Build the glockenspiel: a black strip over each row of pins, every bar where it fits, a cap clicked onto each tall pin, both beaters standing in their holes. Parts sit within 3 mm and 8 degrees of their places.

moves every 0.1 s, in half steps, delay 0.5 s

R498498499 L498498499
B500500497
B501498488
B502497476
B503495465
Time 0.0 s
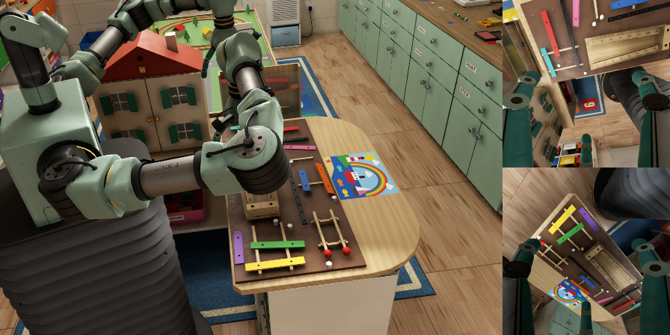C536 R488642459500600500459500591142t500418647i571541647m429541647e495602392 L473637562500600500540500409142t500582647i571459647m429459647e405590578

B504494454
L499496495 B504492444
B505491436
B505490429
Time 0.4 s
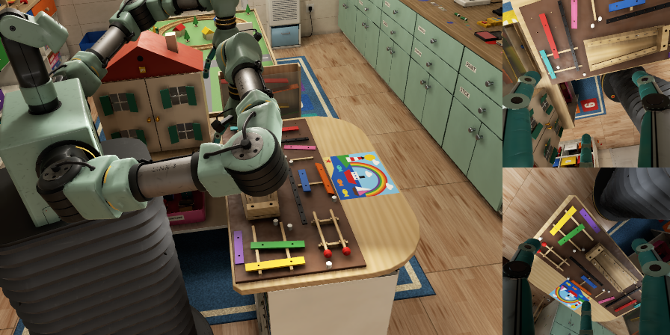C536 R488642457500600500462500592142t500418647i571541647m429541647e494602391 L475637560500600500538500408142t500582647i571459647m429459647e407590578

B506489424
B506489421
B506489420
B506489420
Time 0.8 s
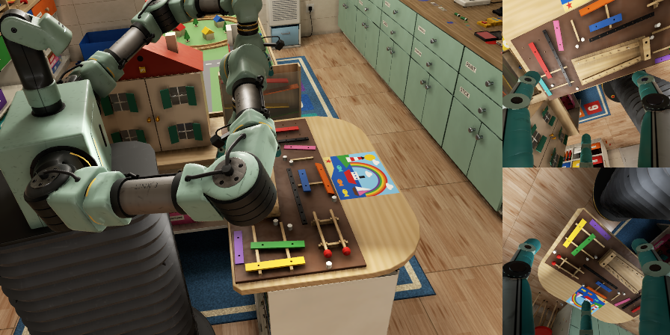C536 R491642439500600500475500597142t500418647i571541647m429541647e488602374 L493638542500600500525500403142t500582647i571459647m429459647e425590571

B506489422
B505490426
B505490433
B505491441
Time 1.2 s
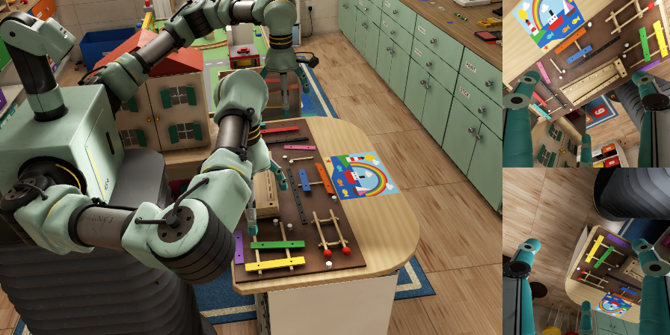C536 R490642413500600500494500600142t500418647i571541647m429541647e473602348 L512637515500600500506500400142t500582647i571459647m429459647e454590554

B504493450
B503495460
B502496471
B501498483
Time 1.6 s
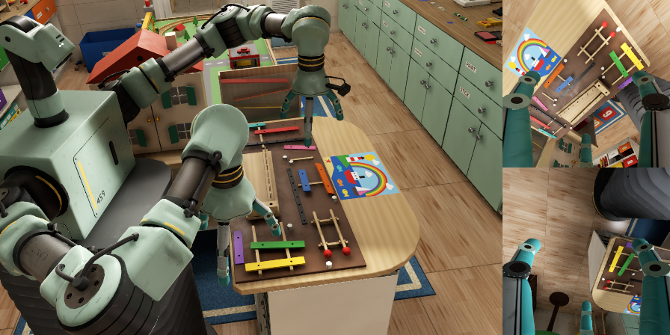C536 R483642385500600500517500598142t500418647i571541647m429541647e451602325 L527637479500600500483500402142t500582647i571459647m429459647e479590530

hold
hold
hold
hold
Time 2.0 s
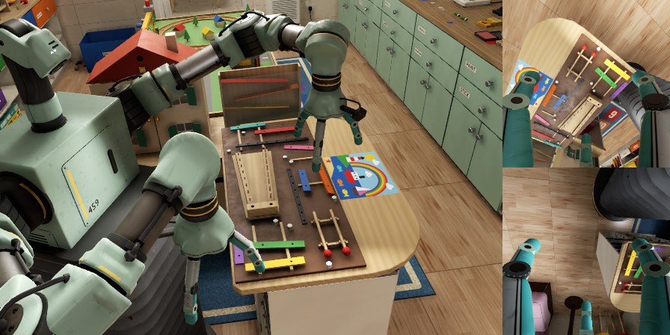C536 R473642365500600500533500594142t500418647i571541647m429541647e434602313 L532637451500600500467500406142t500582647i571459647m429459647e493590511

hold
hold
hold
hold
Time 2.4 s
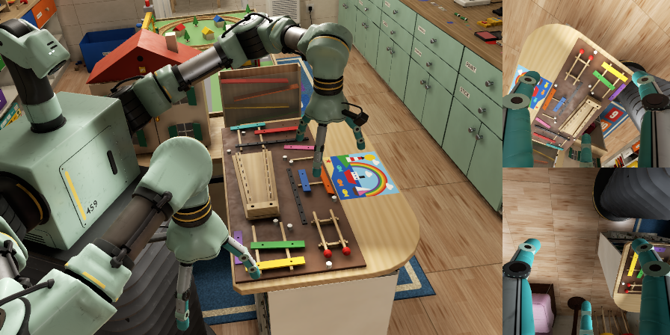C536 R472642364500600500535500594142t500418647i571541647m429541647e430602311 L533637448500600500465500406142t500582647i571459647m429459647e495590507

L492506521t500497500i498501500m502501500
L487514546t500489500i490506500m510506500
L479528580500496500500t500488500i490506500m510506500
L473538611500492500500t500490500i491506500m509506500
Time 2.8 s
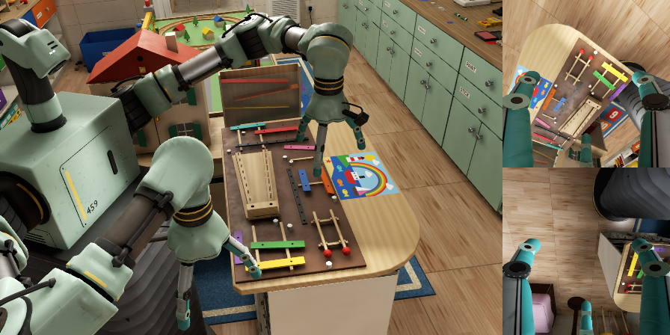C536 R472642364500600500535500594142t500418647i571541647m429541647e430602311 L533637448500600500465500406142t500582647i571459647m429459647e495590507

L467548633500488500500t500493500i491505500m509505500
L463552645500486500500t500495500i490505500m510505500
L463554649500484500500t500495500i490505500m510505500
L463556649500484500500t500494500i491505500m509505500
L462556651501484503500t500493500i490506500m509506500
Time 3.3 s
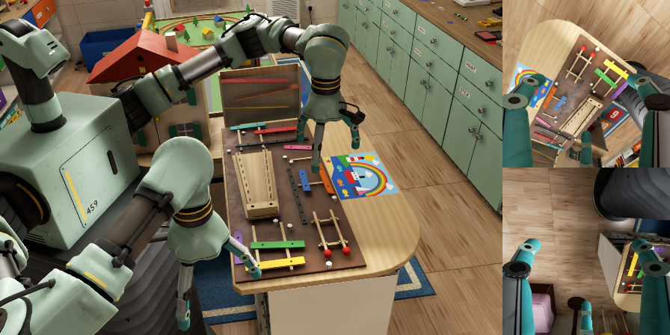C536 R472642364500600500535500594142t500418647i571541647m429541647e430602311 L532639454500600500465500406128t500572647i562464647m438464647e494591513

L462556651502484501500t500492500i490506500m510506500
L462556651502482501500t500492500i490506500m510506500
L462556651502482501500t500491500i490506500m510506500
L461556648502482501500t500492500i490506500m510506500
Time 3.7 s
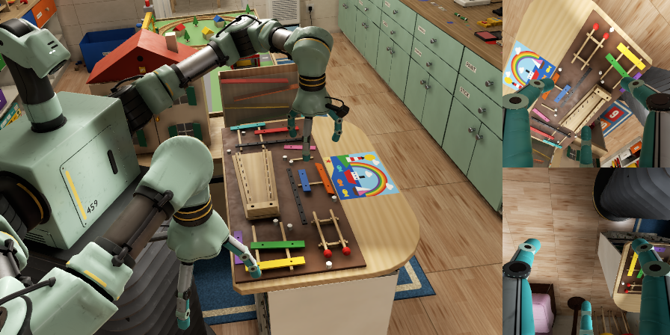C536 R472642364500600500535500594142t500418647i571541647m429541647e430602311 L527647475500600500472500404106t500564647i551470647m449470647e487598533

L461558648500484500500t500491500i489506500m511506500
L461560648500484500500t500488500i489506500m511506500
L461560648500484500500t500488500i489507500m511506500
L462562646502482501500t500487500i490506500m511506500
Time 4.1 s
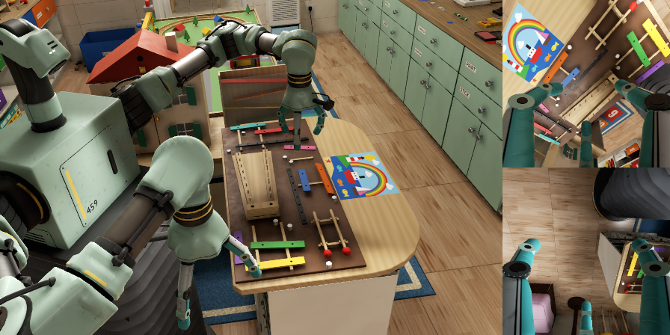C536 R472642364500600500535500594142t500418647i571541647m429541647e430602311 L521656499500600500481500402082t500555647i540477647m460477647e474607550

L462564646502482501500t500487499i495503499m505503499
L463568645502484501500t500487499i496502499m504503499
L463572645502484501500t500497499i495503498m505503498e430544522
L465578641502484501500t500491496i483510492m517510492e439536518
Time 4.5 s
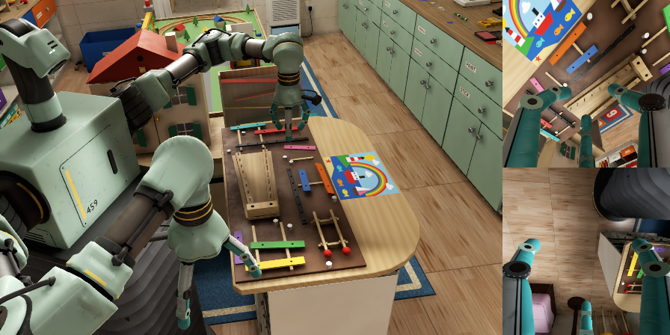C536 R472642364500600500535500594142t500418647i571541647m429541647e430602311 L516666522500600499490499401055t500543647i528484647m472484647e459617563

L466586635502484501500t500496500i499500500m501500500e452534512
L470594621503486499500t500498501i504498502m496498502
L473598602501488498500t500500502
L480588571t500496499i495503498m505503498
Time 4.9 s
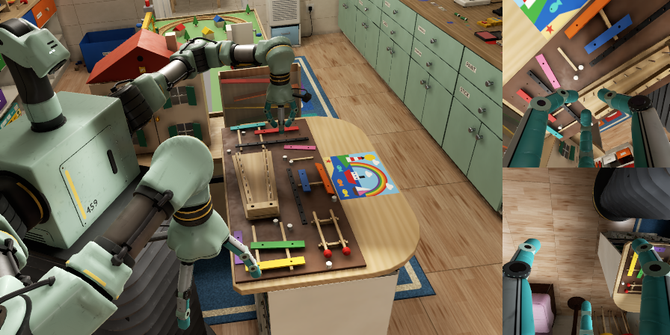C536 R472642364500600500535500594142t500418647i571541647m429541647e430602311 L510676545499600499499499400031t500526646i519489646m481489646e445625569

L486574540t500487494i482510490m518510490
L492546518t500500501i502499501m498499501
hold
hold
